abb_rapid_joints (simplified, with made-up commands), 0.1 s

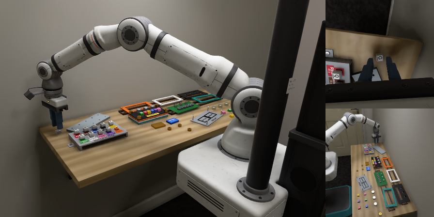R joints -33 60 59 0 61 112, 655 384 37, 1 0 -100, 98 19 1, 28. Torso joints 433. Camera -328 664 498, 71 -59 -37, -63 -78 3
MoveAbsJ [-33.0,60.3,58.9,-0.4,60.5,111.9], v10, fine, tool0;
g_MoveTo 27.8;
Set_torso [432.6];

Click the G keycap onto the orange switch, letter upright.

MoveAbsJ [-33.0,60.6,59.0,-0.4,60.2,111.9], v20, fine, tool0;
